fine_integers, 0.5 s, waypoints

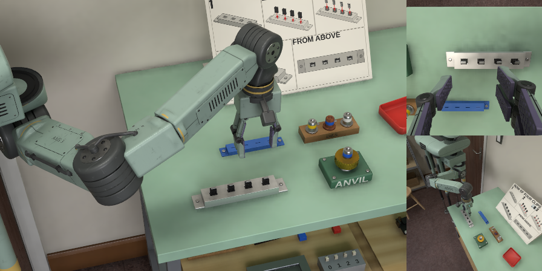R 648 -258 151, 0 0 -100, -97 26 0, 60. Base. Camera 86 -1140 1121, 33 66 -67, 88 -47 -3
64832,-25847,15085,-19110,24925,-73,6016,0,0,0

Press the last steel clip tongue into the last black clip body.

done
